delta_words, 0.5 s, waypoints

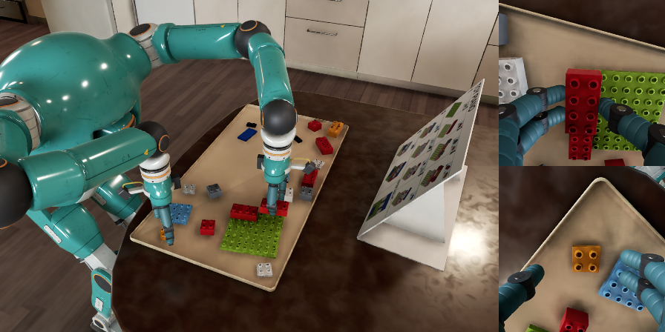R -192 680 652, 0 100 -1, -35 1 94, 74, tips 0 -46 146, 12 45 147, -12 45 147. L 59 659 699, 0 100 0, -22 0 -98, 27, tips 0 23 145, 12 -22 147, -12 -22 147. Base. Camera 722, 0 62 79, 100 0 0

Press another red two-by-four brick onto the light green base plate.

R right 0 open 49t500471500i500525501m500525501 L right 0 close 15t500491497i500507498m500507498 B500500500
